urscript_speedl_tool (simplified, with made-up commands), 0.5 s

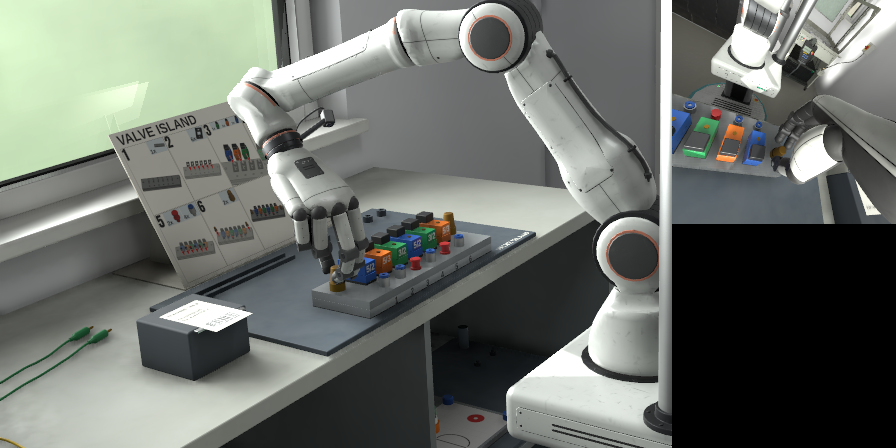R -44 579 1670, 4 100 4, 55 2 -83, 24, tips 22 44 176, 34 90 177, 9 89 177, -14 58 87, -31 56 78. Base. Camera 656, -2 29 96, 100 8 0

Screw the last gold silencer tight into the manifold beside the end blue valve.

speedl(in_tool([-0.005, -0.001, -0.033, 0.04, 0.29, -1.27]), a=5)
rq_move(211)
set_thumb([0.000, 0.000, 0.002])
set_index([0.001, -0.003, 0.002])
set_middle([0.000, 0.000, 0.000])
set_ring([0.000, -0.001, 0.006])
set_little([0.000, -0.003, 0.011])
set_base([0.000, 0.000, 0.000])
